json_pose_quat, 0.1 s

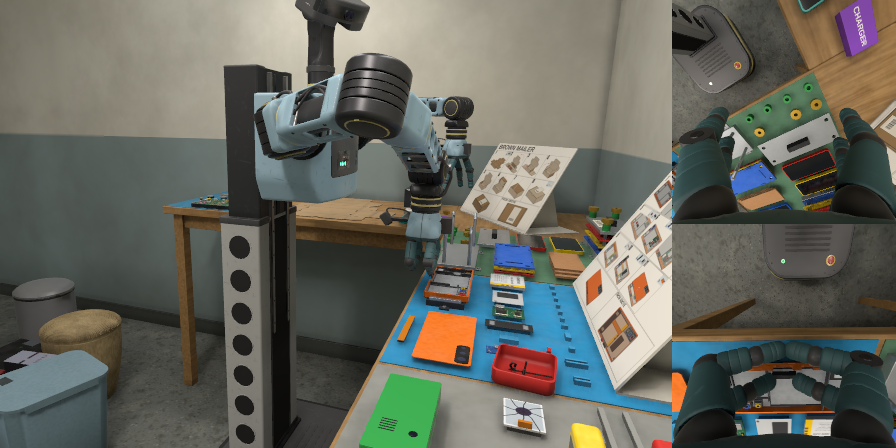R 323 -121 26, 0 0 -100, 1 100 0, 0, tips 19 -5 109, 19 8 109, -19 16 109, -19 -16 109. L 331 370 154, 0 0 -100, 50 87 0, 112, tips 19 66 131, 19 -66 131, -19 -66 131, -19 66 131. Base. Camera 448 -1014 321, -32 92 -21, 94 33 1
{"right": {"position": [0.323, -0.121, 0.026], "rotation": [0.001, -0.003, -1.000, -0.001], "gripper": 0.000, "thumb": [0.019, -0.005, 0.109], "index": [0.019, 0.008, 0.109], "middle": [-0.019, 0.016, 0.109], "ring": [-0.019, -0.016, 0.109]}, "left": {"position": [0.331, 0.370, 0.154], "rotation": [0.000, -0.258, -0.966, 0.002], "gripper": 0.112, "thumb": [0.019, 0.066, 0.131], "index": [0.019, -0.066, 0.131], "middle": [-0.019, -0.066, 0.131], "ring": [-0.019, 0.066, 0.131]}, "base": [0.000, 0.000, 0.000]}

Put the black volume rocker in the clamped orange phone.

{"right": {"position": [0.323, -0.122, 0.019], "rotation": [0.001, -0.006, -1.000, -0.001], "thumb": [0.019, -0.003, 0.108], "index": [0.019, 0.006, 0.107], "middle": [-0.019, 0.013, 0.107], "ring": [-0.019, -0.013, 0.107]}, "left": {"position": [0.331, 0.369, 0.154]}}
